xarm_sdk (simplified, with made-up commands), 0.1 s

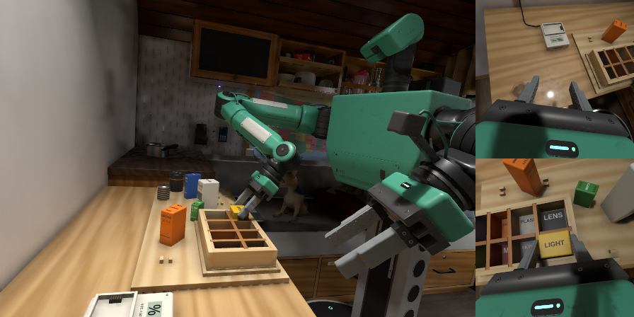R 506 -90 840, 60 -12 -79, -20 -98 0, 59. L 573 326 947, 57 -41 -71, -58 -82 1, 60. Camera 833 534 1096, -43 -89 -15, -90 42 10
right.set_servo_cartesian([506.4, -90.1, 840.1, -179.8, -37.9, -11.4])
right.set_gripper_position(459)
left.set_servo_cartesian([573.3, 326.5, 947.3, 179.2, -44.6, -34.6])
left.set_gripper_position(463)

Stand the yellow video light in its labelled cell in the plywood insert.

right.set_servo_cartesian([505.6, -90.3, 838.5, -179.9, -37.8, -11.3])
right.set_gripper_position(567)
left.set_servo_cartesian([573.3, 326.2, 947.4, 179.3, -44.6, -34.6])
